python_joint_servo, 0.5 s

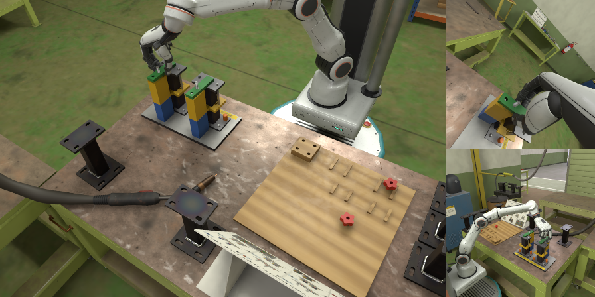R joints 35 26 60 -62 93 30, 546 -473 222, -9 0 -100, -3 -100 0, 23, tips 22 45 176, 33 90 178, 9 90 177, -14 60 80, -31 59 72. Torso joints 172. Base. Camera 1283 312 981, -53 -39 -76, -55 84 -5
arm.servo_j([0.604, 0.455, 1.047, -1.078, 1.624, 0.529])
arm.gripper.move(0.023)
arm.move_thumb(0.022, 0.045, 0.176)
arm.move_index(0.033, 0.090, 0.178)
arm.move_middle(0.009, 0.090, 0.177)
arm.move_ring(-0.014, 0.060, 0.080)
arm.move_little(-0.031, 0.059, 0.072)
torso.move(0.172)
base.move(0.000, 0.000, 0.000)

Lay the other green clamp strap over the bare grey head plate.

arm.servo_j([0.604, 0.454, 1.050, -1.075, 1.622, 0.530])
arm.gripper.move(0.028)
arm.move_thumb(0.022, 0.043, 0.176)
arm.move_index(0.033, 0.093, 0.178)
arm.move_middle(0.009, 0.091, 0.177)
arm.move_ring(-0.015, 0.061, 0.079)
arm.move_little(-0.030, 0.059, 0.073)
